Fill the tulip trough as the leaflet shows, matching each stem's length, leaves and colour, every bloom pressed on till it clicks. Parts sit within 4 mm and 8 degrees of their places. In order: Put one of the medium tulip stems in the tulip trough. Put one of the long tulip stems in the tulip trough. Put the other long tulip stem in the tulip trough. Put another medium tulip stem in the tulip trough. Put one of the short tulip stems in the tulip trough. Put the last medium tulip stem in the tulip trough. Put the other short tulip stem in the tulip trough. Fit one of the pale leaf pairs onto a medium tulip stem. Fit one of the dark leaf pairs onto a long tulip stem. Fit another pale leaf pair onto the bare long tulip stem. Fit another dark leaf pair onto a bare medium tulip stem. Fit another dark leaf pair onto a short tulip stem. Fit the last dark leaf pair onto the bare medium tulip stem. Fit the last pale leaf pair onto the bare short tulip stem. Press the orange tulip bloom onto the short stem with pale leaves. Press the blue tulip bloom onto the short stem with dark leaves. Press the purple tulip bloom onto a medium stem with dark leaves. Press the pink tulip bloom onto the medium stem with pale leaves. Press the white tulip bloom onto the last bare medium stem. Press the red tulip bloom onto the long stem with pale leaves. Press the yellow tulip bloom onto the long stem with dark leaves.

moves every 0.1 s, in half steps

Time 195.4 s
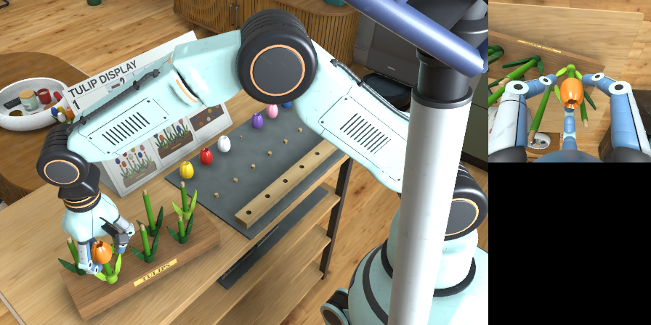C543 R429672372500600500407500464044t500470646i526515647m474515647e507572379

R500482500t500497500i502501500m498502500
R500460500
R500432500i502501500
R500414502
R505410510m499500500
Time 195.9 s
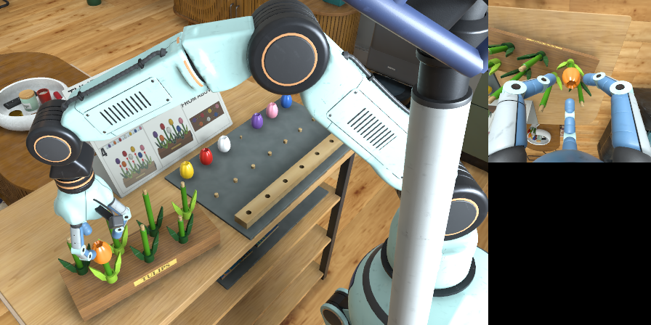C543 R429658372500600500407500464049t500467646i528516647m472517647e511567379

R513422523
R529446546500502498500
R542474569500504498500
R551500583500504500500
R554516588500504500500
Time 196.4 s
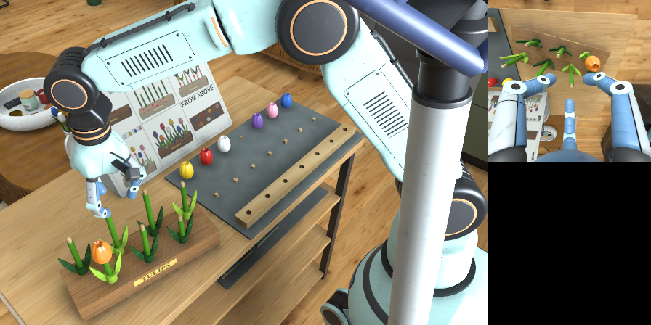C543 R437647386500600500406500466049t500467646i528516647m471516647e521559385

R554520588500506500500
R554520588502506498500
R554522588502504498500
R556524590500504500500
R554522588500506500500
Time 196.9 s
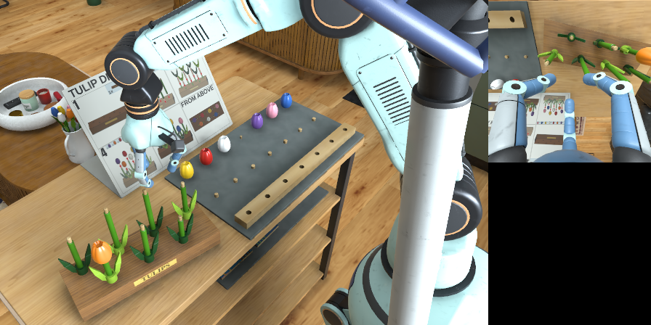C543 R452653411500600500405499470049t500467646i528516647m471516647e530554393

R556522590502506498500
R554522590502504498500
R554522588500504500500
R556522590500506500500
R554522588502506498500
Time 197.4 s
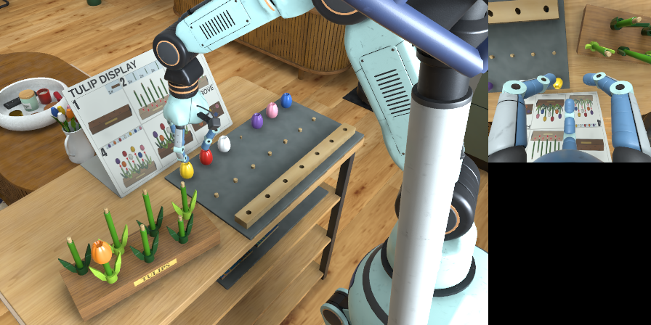C543 R467659436500600499403499475049t500467646i528516647m471516647e535554401

R552522588502506498500
R554522588
R554522588502504500500
R554522588502506500500
R556522590502506500500
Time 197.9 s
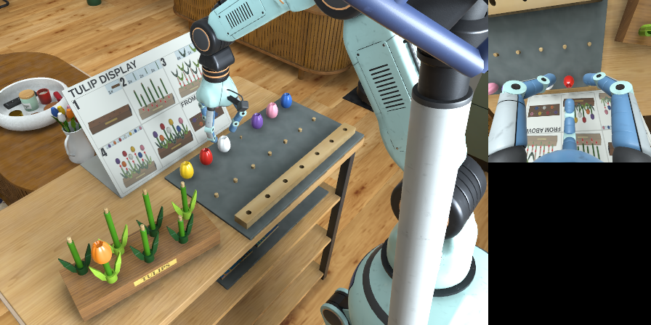C543 R482665460500600500402500480049t500467646i528516647m471516647e537557411

R556522590502506500500
R554524588500506498500
R554522590
R554522590502504500500
R556522590502506500500
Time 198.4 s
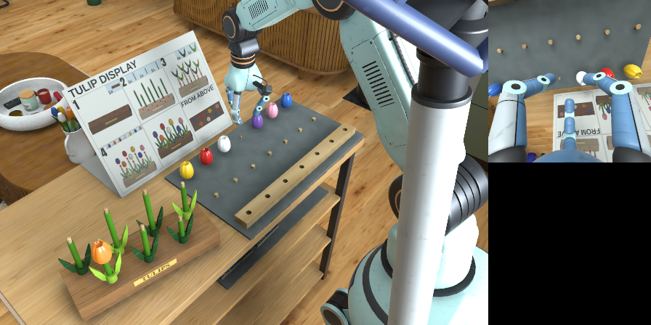C543 R497671485500600499401500484049t500467646i528516647m471516647e539563424

R554522588502506500500
R552524588502506500500
R554524588502506498500
R556522590502504498500
R554522590502504500500
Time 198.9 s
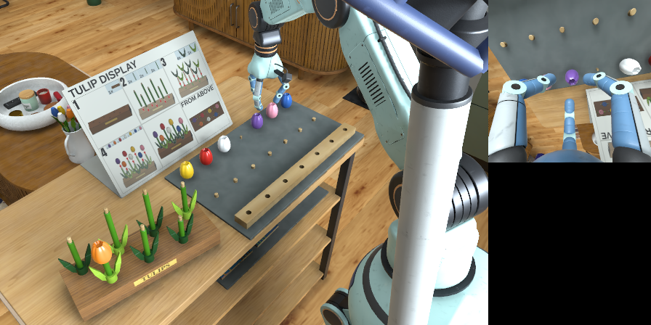C543 R512677510500600500401500489049t500467646i528516647m471516647e543575439

R554522588502506500500
R554524588502506500500
R553524586502504500500
R545526575500504500500
R536526558
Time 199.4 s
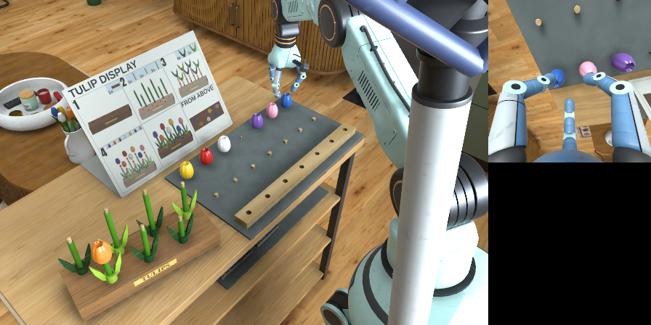C543 R525683531500600500400500493049t500467646i528516647m471516647e549594454

R522522535
R509516517
R502508504
R500504500
hold
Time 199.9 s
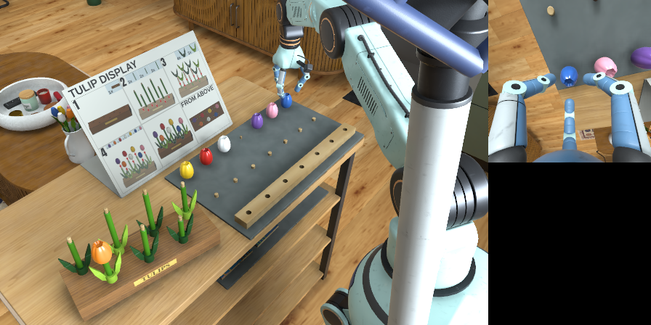C543 R529688538500600500400500494049t500467646i528516647m471516647e551600458

hold
hold
R502510500i499499500m501500500
R502524502t500504499i493496498m506496498
R502538502t500500501i499499500m501500500
R502546500t500506499i492496498m508495498
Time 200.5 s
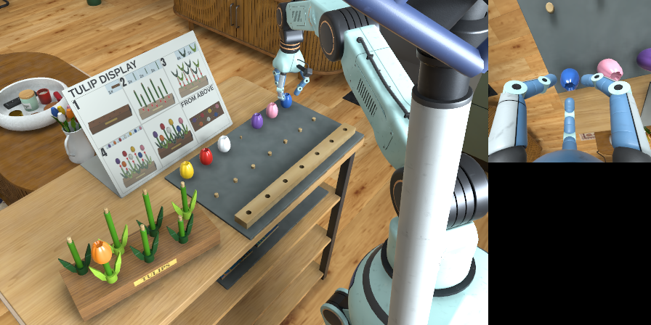C543 R529692538500600500400500494043t500469646i524514646m475515646e551603459

R502542500t500502501i501500501m500500501
R500528500t500507498i491495497m509495497
R500514500t500499501i503501501m498501501
R500504500
Rt500497501i505503502m495503502
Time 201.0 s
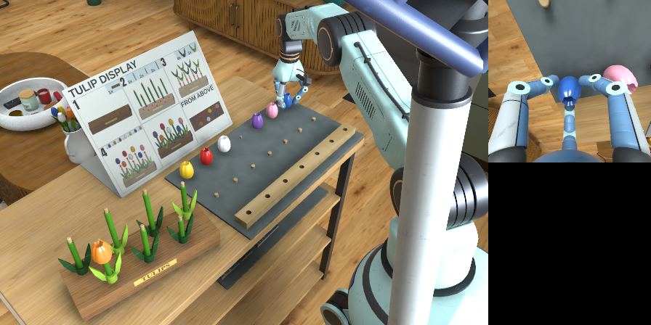C543 R529699538500600500400500494038t500472646i523513646m477513646e550606460

Rt500505500i501501501m503499501
Rm504498500
hold
Rt500505500m505497500
Rt500505500
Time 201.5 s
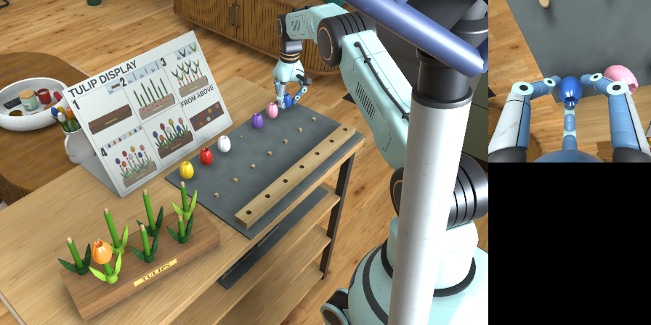C543 R529699538500600500400500494034t500477647i524514647m479512647e550606460

Rt500503499i494497498m504497498
Rt500510495i486492494m512492493
Rt500515492i479488490m519488489
Rt500518491i478487488m522487487
Rt500518491i477487488m523487487
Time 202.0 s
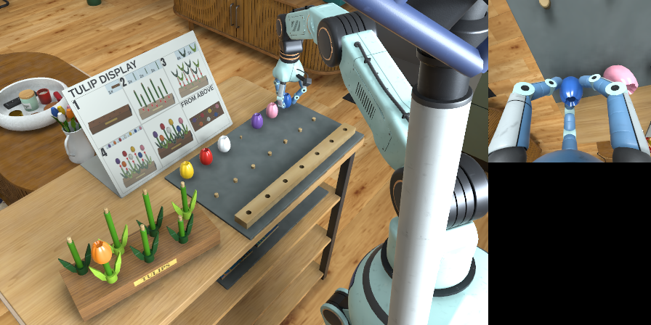C543 R529699538500600500400500494029t500479646i522512646m481511646e550606460

Ri478487488
hold
hold
R500484500
R498464498
R496444494
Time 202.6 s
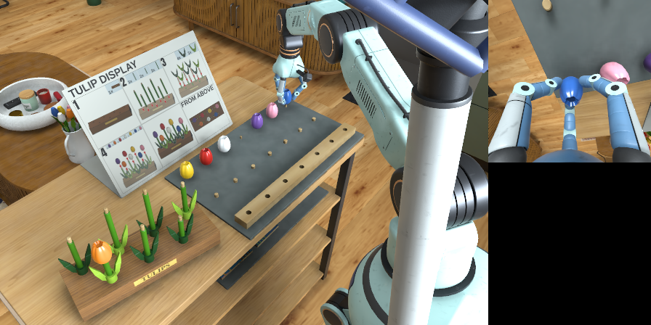C543 R529694538500600500400500494028t500479646i522512646m482511646e550604459

R491434481m522486486
R477442452500502500500
R463456423500504500500t500519490i476486486m523485485
R454468407500504500500t500518491i478487488m522486487
R452474403500504500500t500520489i475486485m525484484
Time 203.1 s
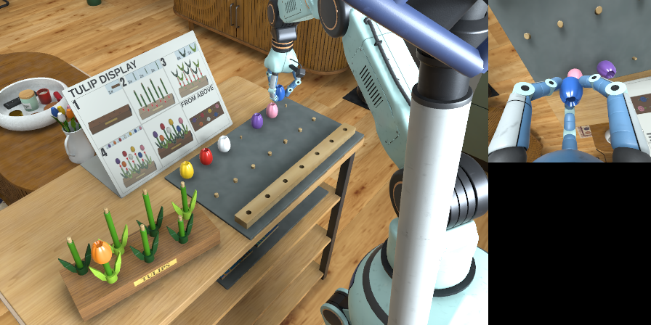C543 R521681520500600501400500497028t500479646i521512646m481511646e547583447

R454478403498504500500t500523488i472484483m527483481
R454478405498504500500t500525486i469482480m530481478
R452478405498504500500
R452478403498504500500
R452478403498504500500
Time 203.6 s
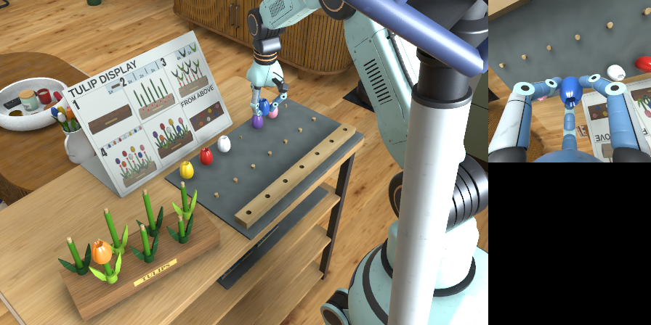C543 R508675493500600501400500501028t500480646i521512646m481511646e543566430

R452478405498504500500
R452478405498504500500
R452480405498504500500
R452480403498504500500
R452478403498504500500
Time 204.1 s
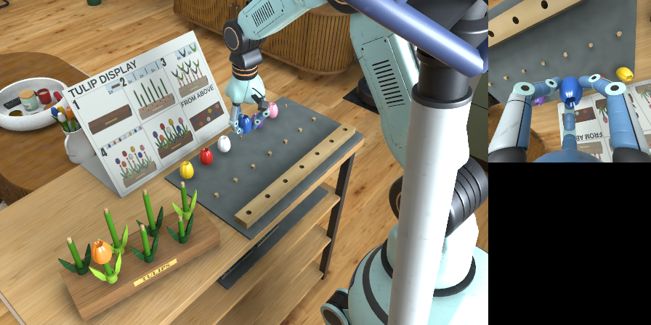C543 R495669467500600501400500505028t500480646i521512646m481510646e541556414

R452478405498504500500
R452478403498504500500
R452478405498504502500
R452478405498504502500
R452478405498504500500
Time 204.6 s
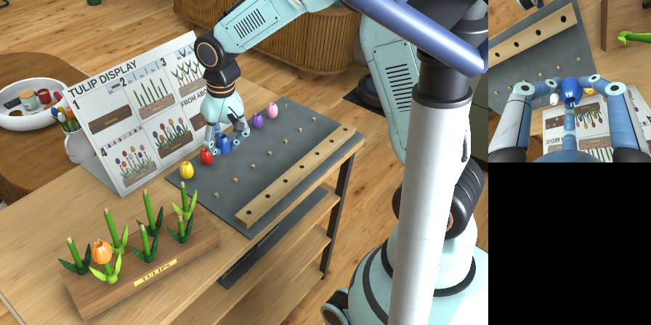C543 R483663440500600501400500509028t500480646i521512646m481510646e542550402

R452478405498504500500
R450478403498504500500
R452480405498504502500
R452480405498504502500
R452480403498504500500
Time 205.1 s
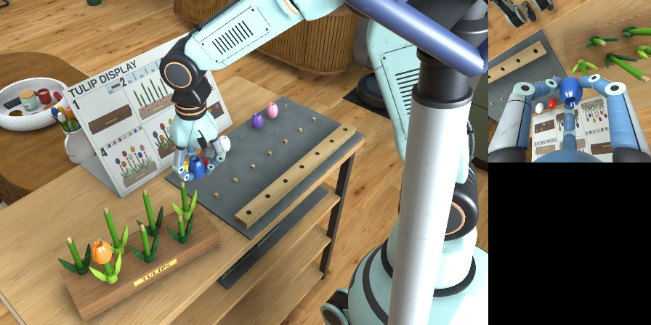C543 R470657413500600501401500513028t500480646i521512646m481510646e541548393

R452490407498504500500
R457506415500504500500
R470522442
R484530469498500502500t499523488i473483483m528483481
R495524490t499520490i476484486m525484484
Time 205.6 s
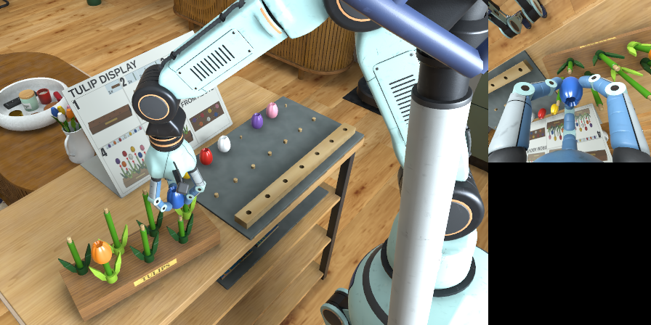C543 R462661397500600501401500515028t500480646i521512646m481511646e535551389

R498514498t499517492i480486489m522486487
R500508500t499517491
Rt499518491
hold
hold
hold
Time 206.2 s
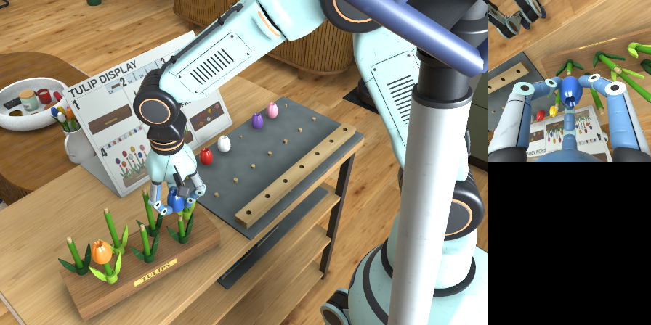C543 R462663397500600500401500515028t500479646i521512646m481510646e534551389

R504514498
R506528496
R504530498
R502526500
R500522500
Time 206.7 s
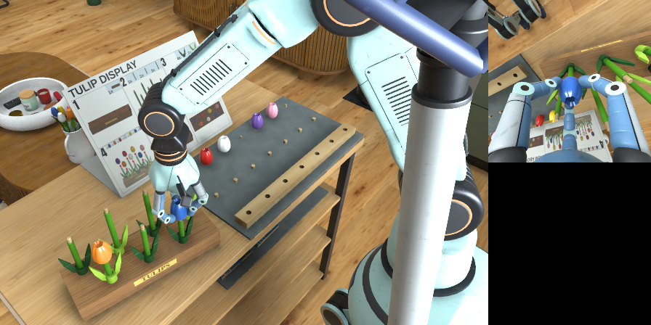C543 R463669396500600500401500515028t500479646i521512646m481510646e531553390

R500520500
R500512500
hold
Rt499521489i476486486m524484484
Rt499523487i473484483m527482481
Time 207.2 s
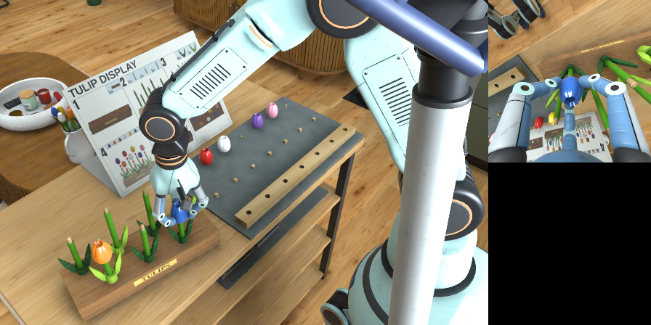C543 R463671396500600500401500515028t500479646i521512646m481510646e530553390

R500504500t499526486i470482481m530481478
R500510500t499525486
R500518500t499525486
R502524500t499525486
R502530500i469482479m530483479
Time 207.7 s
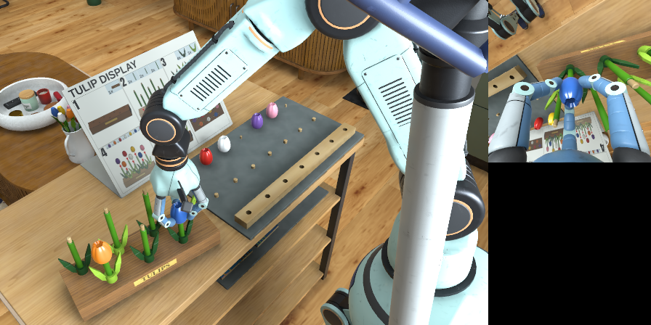C543 R463672396499600500401499515028t500480645i521512645m482510645e529554390

hold
hold
R500516500
R500504500
R500488500
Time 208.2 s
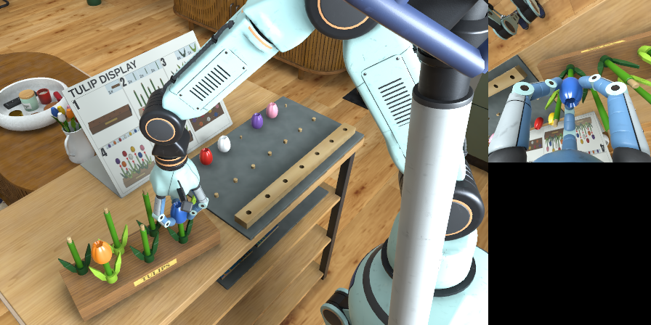C543 R463672396500600500401500515028t500480645i521512645m481510645e529554390

R500474500
R502470500t500522488i472484483m528484482
R502476500t500517492i478487489m522488488
R498486500
Ri478487488
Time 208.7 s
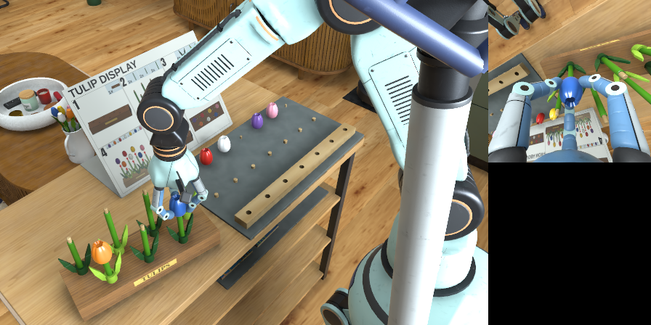C543 R463666396500600500401500515028t500479645i521512645m481511645e533552389

Rm522487487
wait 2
R502512500
R502522498
R502526500
R500526500t500514494i482490491m517490491
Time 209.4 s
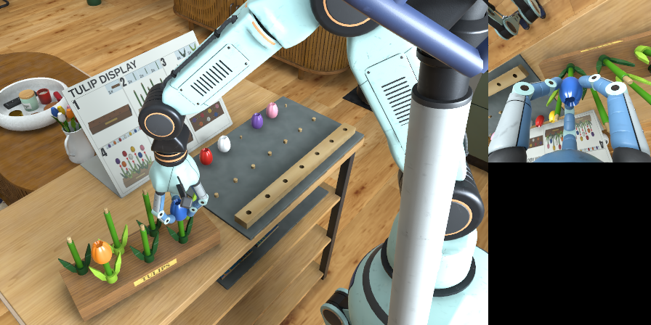C543 R463669396500600500401500515028t500479645i521512645m481511645e531553390

Rt500505498i494496498m506497498
R500504500t500499500i501500500m499501500
Rt500497500i503502500m497502500
Rt500496500i504502500m497502500
R500502500
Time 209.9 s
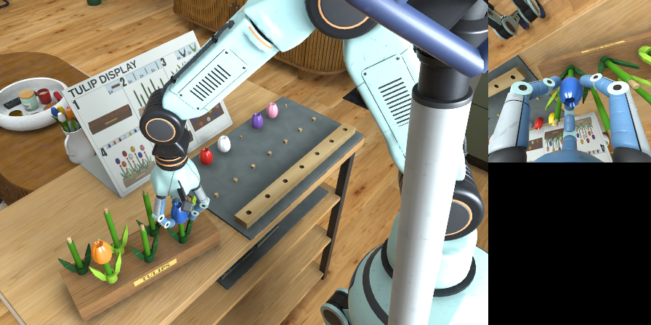C543 R463672396500600500401500515035t500476646i524514646m479512646e530554390

Rt500497500i501501500m498501500
Rt500497500m497502500
R500500500498502500500t500497501i500500501m497502501
hold
R500500500500500500500t500498501
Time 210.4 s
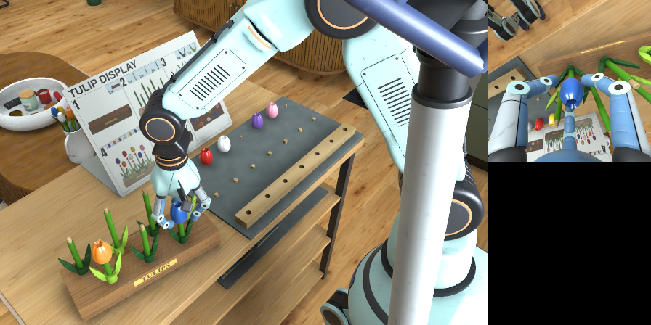C543 R463672396500600499401500516042t500471647i526515646m475514646e530554390

Rt500499500
hold
R500496500t500496500i503502500m497502500
R500482500
R500464502t500497500
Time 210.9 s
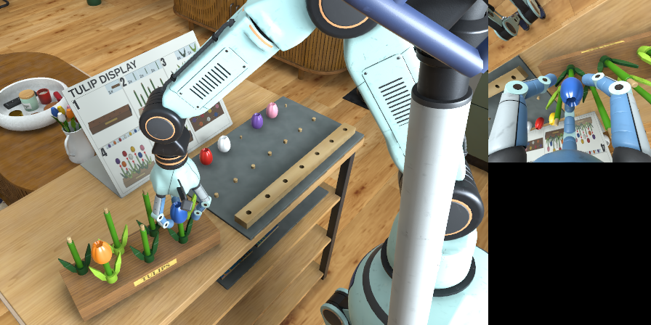C543 R463670396500600500401500515047t500468647i527516647m473516647e531553390

R503442508
R507428518
R517442543500494500500
R526470568500488498500
R531498586500484498500
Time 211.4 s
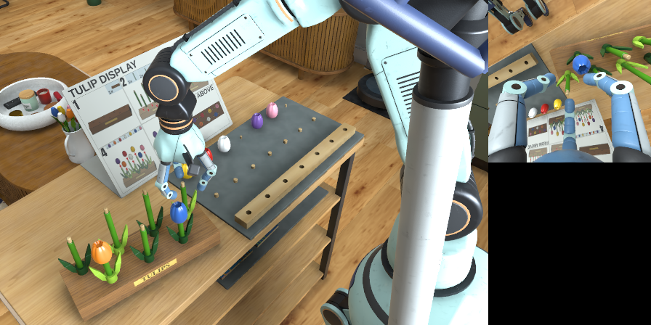C543 R467656405500600500401500511050t500467647i529517647m472516647e539549391

R534518594500482500500
R538526599502482500500
R538528597502482498500
R538528595502482498500
R538528597502480500500
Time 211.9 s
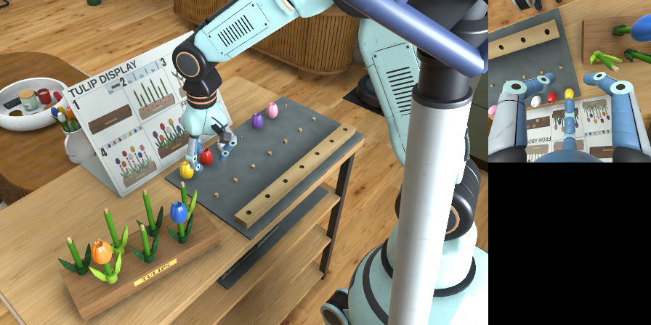C543 R476662432500600499400500494050t500467647i529517647m472516647e540551399

R536528599502480500500
R536526597502482500500
R538528597502482498500
R538528599502482500500
R536528599500482500500
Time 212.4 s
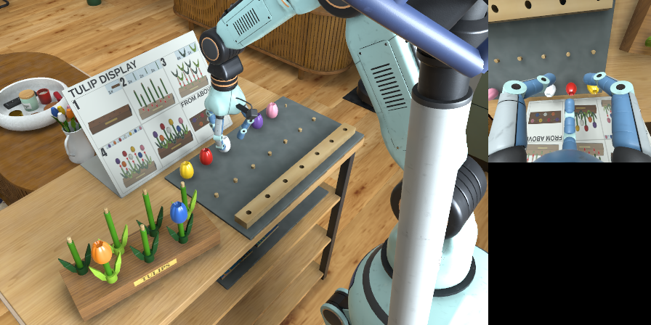C543 R486670459500600499403500476050t500467647i529517647m472516647e538556411

R536528597502482500500
R536528595502482498500
R538528597502482498500
R538528599502482500500
R536528597502482500500
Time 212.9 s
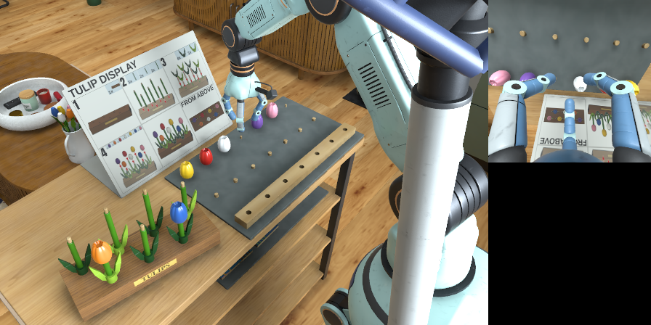C543 R495677483500600499408500461050t500467647i529517647m472516647e537567427

R536528595502482500500
R534530594502482500500
R531530582502484500500
R524528566502490500500
R514522539502496500500
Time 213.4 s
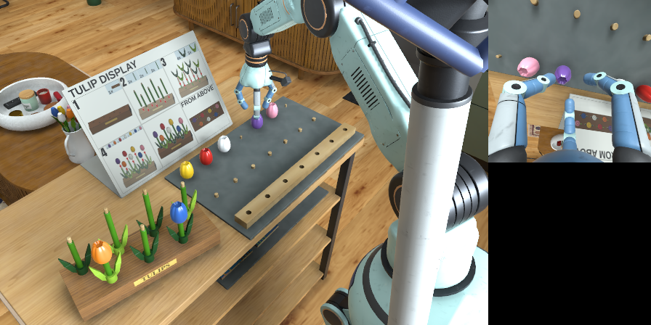C543 R504685509500600499416500446050t500467647i529517647m472516647e538581441

R505516516502498500500
R502508504
R500504500
hold
hold
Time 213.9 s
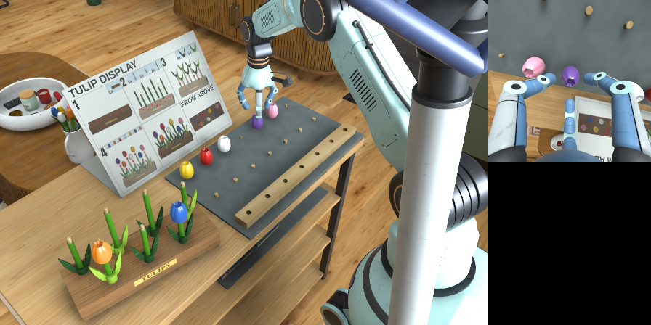C543 R505688511500600500416500445050t500467647i529517647m472516647e539583443

hold
R500512498t500503499i497498499m503498499
R500526498t500508498i491495497m509494497
R498538498t500504499i496498499m504498499
R498544500t500508498i490494497m510494497
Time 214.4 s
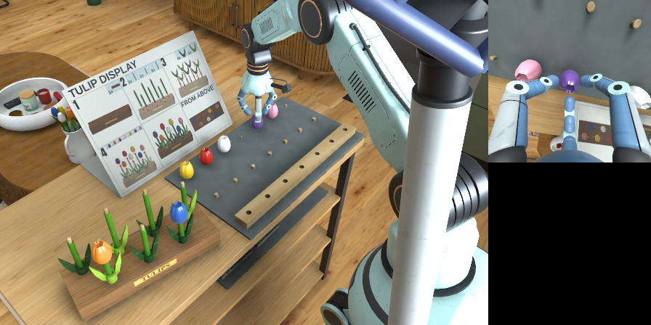C543 R505694511500600500416500445037t500472645i523513645m477513645e538585444

R500540500t500501500i499499500m501500500
R500528500t500507498i492495497m508495497
R500516498t500496502i505503503m494503503
Rt500496502i506504503m494504503
Rt500495502i507504503m492505503
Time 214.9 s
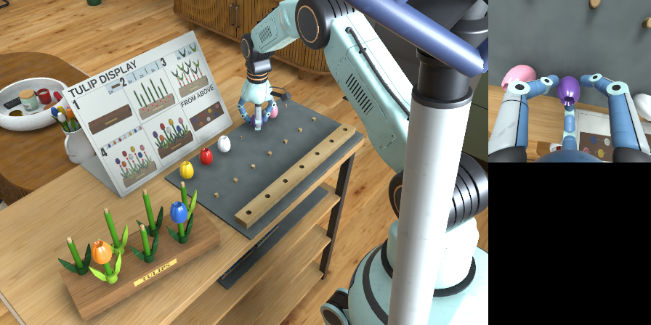C543 R505699511500600500416500445040t500472647i524514647m476514647e537588446

Rt500503501i498499501m502499501
Rt500505500i495497500
Rt500506499
Rt500506499i494497499m506497499
Rt500501500i495497500m505497500
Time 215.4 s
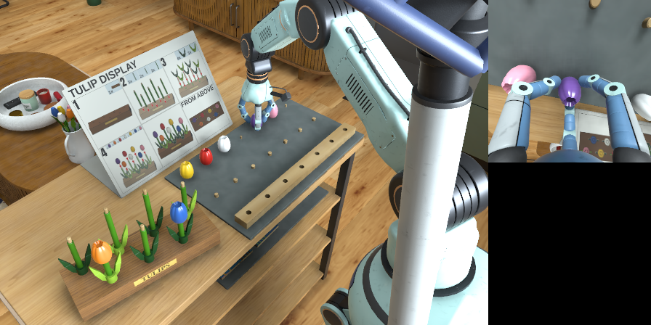C543 R505699511500600500416500445032t500476647i521512647m479512647e537588446

Ri498499499m502499499
Rt500511495i486492493m514492493
Rt500522489i474485483m526485483
Rt500528484i467481476m533481476
Rt500527485
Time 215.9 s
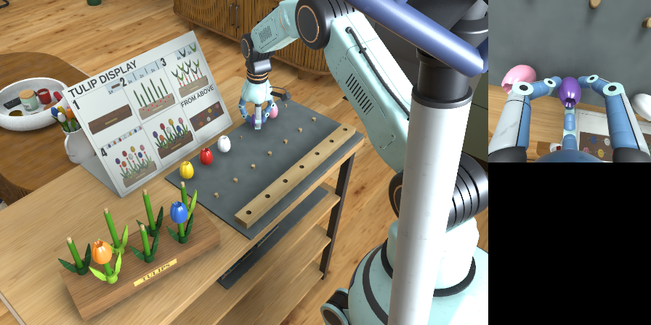C543 R505699511500600500416500445028t500478646i519511646m481511646e537588446

hold
Rt500526486
hold
R500498500
R500484500
R496468498
R485454481
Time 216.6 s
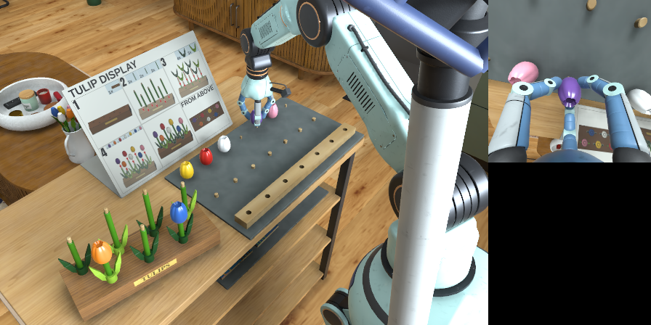C543 R504694510500600500416500445028t500478646i519511646m481511646e537586445

R473446460
R458448439500502500500
R447458424498504500500
R441466418498504500500
R439470416500504500500
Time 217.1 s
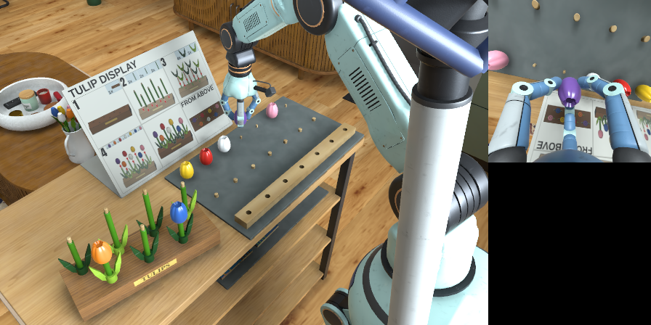C543 R491683492500600500415500447028t500478646i519511646m481511646e534574433

R439470416500504500500
R441470416498504500500
R441472416498504500500
R441472416498504500500
R441472416498504500500
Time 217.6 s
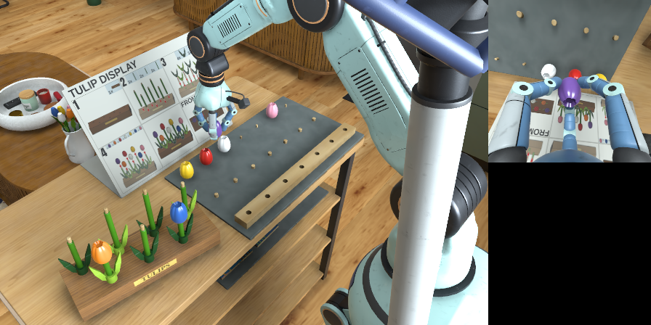C543 R475674468500600501413500451028t500478646i519511646m481511646e530566419

R441472418498504500500
R439470416500504500500
R439470416500504500500
R439472416498504502500
R441472418498504502500
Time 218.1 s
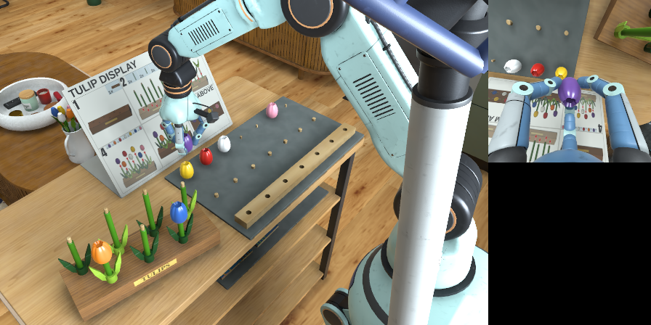C543 R461667447500600501411500454028t500478646i519511646m481511646e526562408

R441472418
R439472416498504500500
R439472416498504500500
R439472416500504500500
R441472418500504500500
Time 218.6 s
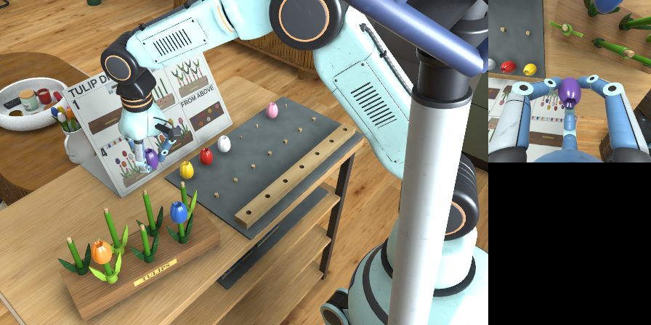C543 R445659424501600501410501457028t500478646i519511646m481511646e521563399

R439472416498504502500
R439472416498504502500
R441472416i469480477m531481478
R441472418500504500500
R439472418
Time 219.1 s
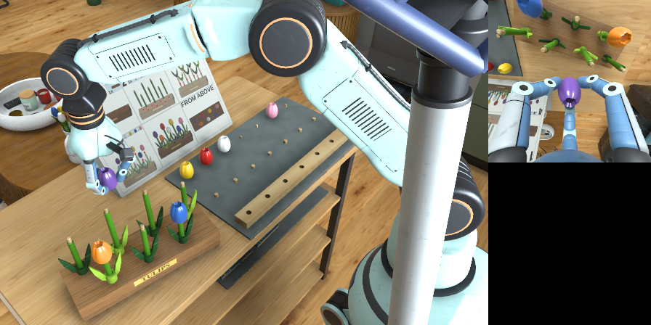C543 R427650398501600500408501461028t500478646i519511646m481511646e512568390

R439474416500504502500
R441478416500504502500
R447494424498504500500
R454514437
R469530458
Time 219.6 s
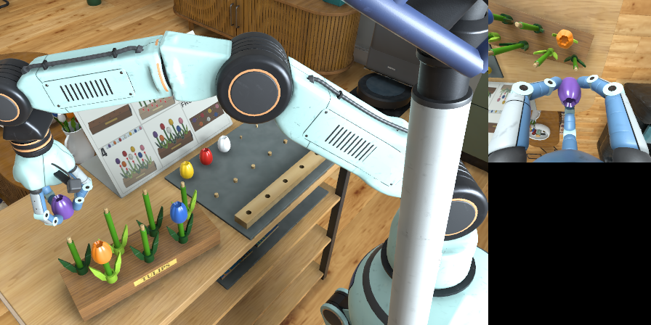C543 R413649378501600500407501464028t500478646i519511646m481511646e500580380

R485534479500500502500
R496526494
R500516500
hold
hold
R500500500
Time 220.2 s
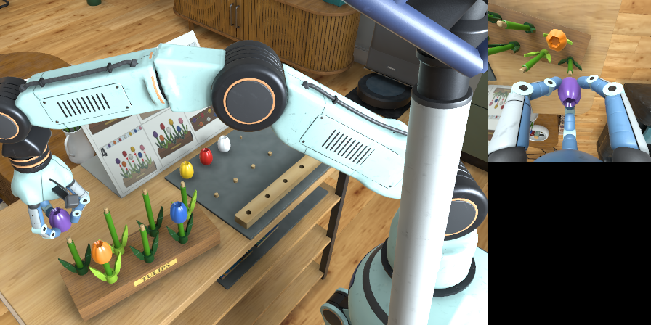C543 R412654376500600500407500464028t500478646i519511646m481511646e498583379

hold
hold
R500512498
R502524498
R502530498
R502528498
